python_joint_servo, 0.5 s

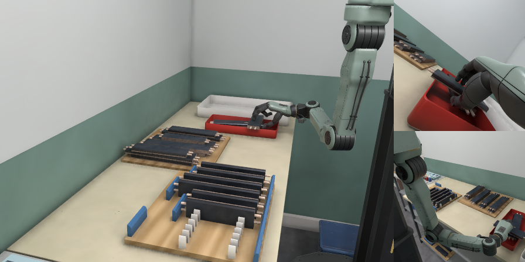R joints 78 2 98 77 -75 -77, 412 -389 878, 68 -6 -73, 73 -7 68, 45, tips 20 23 149, 31 88 150, 8 87 150, -13 48 80. Torso joints 631. Base. Camera 416 1432 1443, 16 -93 -33, -98 -18 2
arm.servo_j([1.353, 0.034, 1.712, 1.339, -1.300, -1.338])
arm.gripper.move(0.045)
arm.move_thumb(0.020, 0.023, 0.149)
arm.move_index(0.031, 0.088, 0.150)
arm.move_middle(0.008, 0.087, 0.150)
arm.move_ring(-0.013, 0.048, 0.080)
torso.move(0.631)
base.move(0.000, 0.000, 0.000)

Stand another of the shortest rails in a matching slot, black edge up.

arm.servo_j([1.343, 0.032, 1.629, 1.486, -1.248, -1.451])
arm.gripper.move(0.042)
arm.move_thumb(0.020, 0.025, 0.148)
arm.move_index(0.031, 0.086, 0.150)
arm.move_middle(0.008, 0.086, 0.149)
arm.move_ring(-0.013, 0.048, 0.079)
